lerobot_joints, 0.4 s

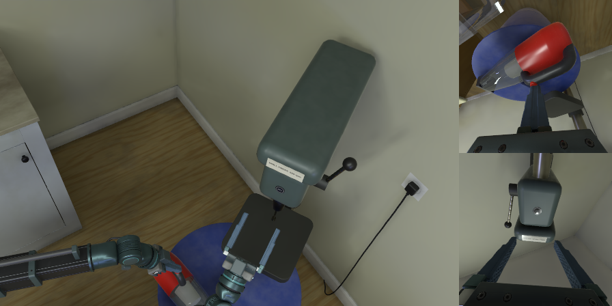R joints 11 120 157 132 -47 -122, 899 -199 1180, 77 40 49, -46 89 0, 80. L joints -20 71 112 0 -58 -1, 717 -74 862, 50 -18 -85, 35 94 1, 0. Torso joints 574. Camera 476 -542 2189, 38 46 -80, 82 -56 8
{"right_j1.pos": 10.7, "right_j2.pos": 119.7, "right_j3.pos": 156.9, "right_j4.pos": 132.3, "right_j5.pos": -46.9, "right_j6.pos": -121.9, "right_grip.pos": 100, "left_j1.pos": -20.1, "left_j2.pos": 70.8, "left_j3.pos": 112.5, "left_j4.pos": -0.1, "left_j5.pos": -57.7, "left_j6.pos": -0.6, "left_grip.pos": 0, "t1.pos": 574.0}

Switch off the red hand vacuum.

{"right_j1.pos": 10.7, "right_j2.pos": 120.2, "right_j3.pos": 157.4, "right_j4.pos": 132.3, "right_j5.pos": -47.0, "right_j6.pos": -121.9, "right_grip.pos": 100, "left_j1.pos": -20.1, "left_j2.pos": 71.9, "left_j3.pos": 113.6, "left_j4.pos": 0.2, "left_j5.pos": -58.3, "left_j6.pos": -0.6, "left_grip.pos": 0, "t1.pos": 573.2}
